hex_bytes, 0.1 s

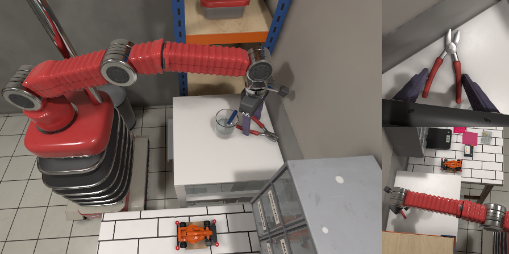R 225 681 453, 14 99 -10, -60 0 -80, 82. Camera 874, -1 84 54, 100 2 0

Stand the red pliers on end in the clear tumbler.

8008008008057F97FF70B
